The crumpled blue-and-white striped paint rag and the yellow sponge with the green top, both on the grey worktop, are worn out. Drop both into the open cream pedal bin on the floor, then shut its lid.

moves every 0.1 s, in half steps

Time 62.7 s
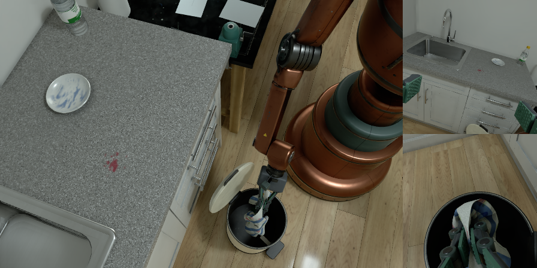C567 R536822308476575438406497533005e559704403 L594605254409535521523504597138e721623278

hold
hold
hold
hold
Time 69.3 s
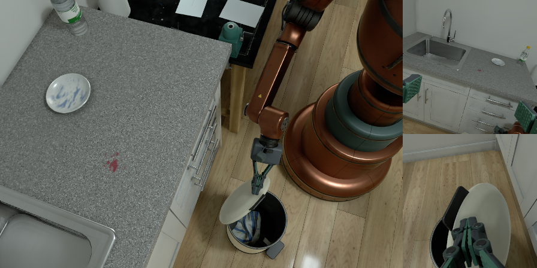C567 R531789321481572433402493521000e567703441 L594605254409535521523504597138e721623278

R548498455501482498500
R541456469500490500540
R536412487500496500540e539502525
R535388502500498500540e550498542
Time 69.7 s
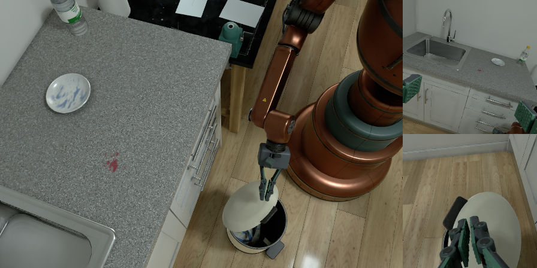C567 R538783316485572433401494515009e567703439 L594605254409535521523504597138e721623278

R531380518500500500540
R526384529500500500540
R520402535500500500540
R517420533500500500540
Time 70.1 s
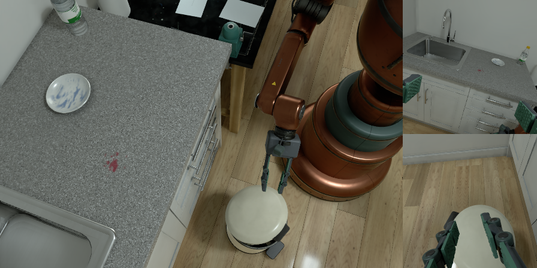C567 R542765320485573433401494515044e574702447 L594605254409535521523504597138e721623278

R512450524500500500540
R507472513500500500540
R502490505500500500540
R500496500500500500540
